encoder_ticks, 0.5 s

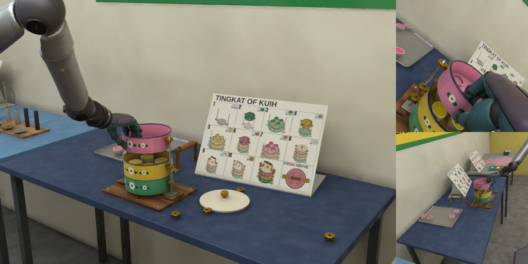R joints 76 68 45 121 -18 -31 -49, 500 -164 184, 34 -1 -94, 94 1 34, 0, tips 15 38 124, 21 54 126, 4 52 124, -12 51 122, -27 60 109. Torso joints 836. Base. Camera -484 -1198 659, 76 58 -30, 61 -80 -1
2916,2816,2563,3428,1839,1693,1489,0,15,38,124,21,54,126,4,52,124,-12,51,122,-27,60,109,836,0,0,2048

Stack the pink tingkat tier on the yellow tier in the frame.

2915,2901,2536,3394,1788,1670,1476,0,14,56,117,20,43,121,4,51,123,-12,48,120,-28,60,109,837,0,0,2048
